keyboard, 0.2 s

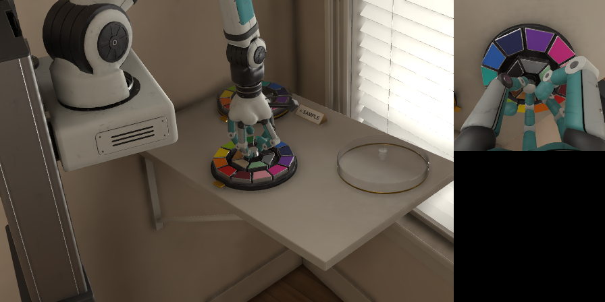R -10 904 1454, 0 100 1, -90 0 -44, 19, tips 0 -17 147, 26 -9 108, 10 15 148, -10 15 148, -25 -9 108. Base. Camera 956, -4 53 85, 100 8 0

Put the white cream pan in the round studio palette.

> a1 f4 s1 x15
